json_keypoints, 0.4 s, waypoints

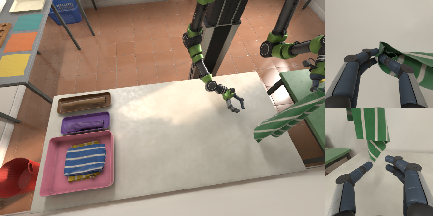R 487 -9 147, 94 34 -11, 34 -94 0, 28, tips 0 -24 145, 12 22 146, -12 22 146. L 629 91 554, 85 -52 8, 1 -13 -99, 0, tips 0 5 142, 12 -7 145, -12 -7 145. Base. Camera 844 -563 1057, -44 6 -90, 16 99 -1
{"right": {"points": [375.1, -49.8, 159.6, 479.2, 13.4, 146.9, 495.6, -32.1, 147.0], "thumb": [0.0, -23.6, 145.1], "index": [11.5, 21.7, 146.4], "middle": [-11.5, 22.3, 146.3]}, "left": {"points": [527.4, 153.9, 544.3, 629.5, 90.0, 544.3, 629.3, 92.7, 564.1], "thumb": [0.0, 5.5, 142.1], "index": [11.5, -7.4, 145.0], "middle": [-11.5, -6.7, 145.2]}, "base": [0.0, 0.0, 0.000]}

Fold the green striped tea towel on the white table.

{"right": {"points": [373.4, -45.0, 165.7, 478.0, 17.5, 154.2, 494.0, -27.9, 154.5], "index": [11.5, 21.8, 146.3], "middle": [-11.5, 22.4, 146.3]}, "left": {"points": [518.0, 137.3, 548.7, 629.2, 91.4, 544.7, 629.2, 94.0, 564.5], "thumb": [0.0, -3.8, 137.7], "index": [11.5, 1.4, 141.0], "middle": [-11.5, 2.8, 141.1]}, "base": [0.0, -0.1, 0.000]}
